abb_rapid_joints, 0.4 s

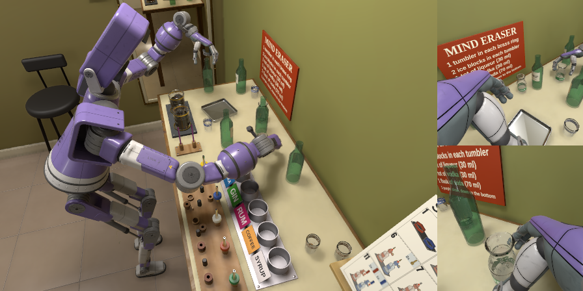R joints 88 32 -54 60 90 -53 8, 670 -123 63, -14 57 -81, 97 23 0, 74, tips 15 2 125, 21 91 126, 4 91 126, -13 91 122. L joints 82 53 -9 90 85 -99 11, 520 312 271, -12 -39 -91, -95 31 0, 74, tips 15 -2 124, 23 -91 126, 7 -91 126, -10 -40 66. Torso joints 418. Base. Camera 281 -986 956, 15 71 -69, 97 -25 -4
T_ROB_R: MoveAbsJ [87.8,32.4,-53.6,60.2,90.1,-53.0,8.1], vmax, fine, tool0;
T_ROB_R: g_MoveTo 74.0;
T_ROB_R: Set_thumb [14.8,2.2,124.8];
T_ROB_R: Set_index [20.8,91.3,125.8];
T_ROB_R: Set_middle [4.0,90.9,125.7];
T_ROB_R: Set_ring [-12.5,91.0,121.6];
T_ROB_L: MoveAbsJ [81.6,52.8,-9.0,90.2,84.8,-99.4,11.2], vmax, fine, tool0;
T_ROB_L: g_MoveTo 73.5;
T_ROB_L: Set_thumb [14.7,-2.4,124.4];
T_ROB_L: Set_index [23.4,-91.0,125.7];
T_ROB_L: Set_middle [6.7,-90.8,125.8];
T_ROB_L: Set_ring [-9.8,-40.2,65.7];
Set_torso [418.0];
Set_base [0.0,0.0,0.0];

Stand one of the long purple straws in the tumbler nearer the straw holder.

T_ROB_R: MoveAbsJ [92.0,34.2,-54.0,58.4,93.3,-56.6,6.8], vmax, fine, tool0;
T_ROB_R: g_MoveTo 74.2;
T_ROB_R: Set_thumb [14.8,2.3,124.8];
T_ROB_R: Set_index [20.7,91.2,125.8];
T_ROB_R: Set_middle [4.1,91.1,125.7];
T_ROB_R: Set_ring [-12.5,91.2,121.6];
T_ROB_L: MoveAbsJ [81.6,52.7,-9.0,90.1,84.8,-99.4,11.2], vmax, fine, tool0;
T_ROB_L: g_MoveTo 73.9;
T_ROB_L: Set_thumb [14.8,-1.7,124.5];
T_ROB_L: Set_index [23.4,-91.2,125.7];
T_ROB_L: Set_middle [6.7,-91.0,125.8];
T_ROB_L: Set_ring [-9.8,-40.2,65.8];
